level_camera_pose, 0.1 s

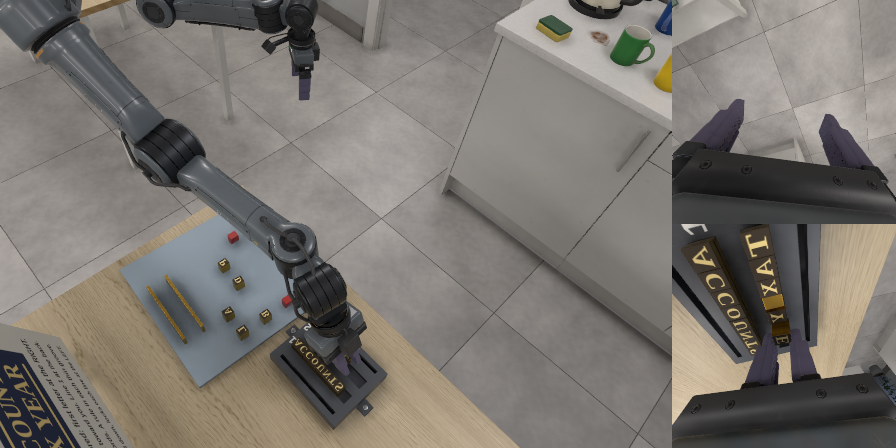R 85 872 330, 29 94 -19, 72 -9 69, 19. L -34 858 1102, 0 100 0, -23 0 97, 94. Base. Camera 932, 6 80 59, 100 -7 0
R521718332529594481572491569019 L491714526500600500477500597094 B500500500

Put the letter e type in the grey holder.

R521718332529594481572491569011 L491714525
